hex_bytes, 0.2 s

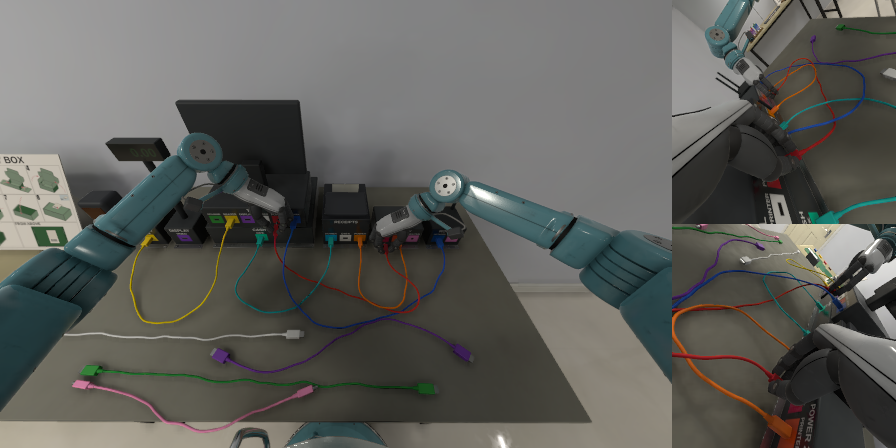R 135 476 373, 0 100 3, -100 0 0, 6, tips 15 36 124, 21 57 126, 4 57 125. L -150 404 379, 0 100 4, -100 0 0, 6, tips 15 -37 124, 22 -57 125, 4 -58 125. Base. Head 0 46. Camera 518, 0 72 70, 100 0 0

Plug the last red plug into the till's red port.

7B680781F800800800FFF8008008008008008008008008007A980882D7EB80A813FFF800800800800800800800800800800800800800800
